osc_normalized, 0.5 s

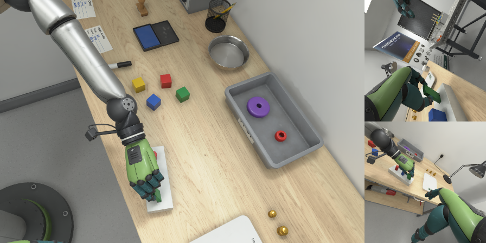R 513 0 236, 0 0 -100, 90 43 0, 96, tips 15 -12 123, 24 105 124, 6 106 125, -10 40 66, -21 39 60. L 670 207 89, 55 -22 -81, -26 87 -42, 16, tips 16 -24 124, 15 -66 125, 6 -45 63, -10 -43 56, -22 -42 51. Camera 720 47 814, -4 46 -89, 96 26 10

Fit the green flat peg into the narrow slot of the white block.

[0.000, 0.000, 0.000, 0.000, 0.000, 0.000, -1.00, 0.000, 0.000, 0.000, 0.000, 0.000, 0.000, 0.000, 0.000, 0.000, 0.000, 0.000, 0.000, 0.000, 0.000, 0.000, 0.077, 0.009, -0.019, -0.009, 0.298, -0.003, 0.98, -0.007, -0.001, 0.002, 0.000, 0.000, 0.000, 0.000, 0.000, 0.000, 0.000, 0.000, 0.000, 0.000, 0.000, 0.000]
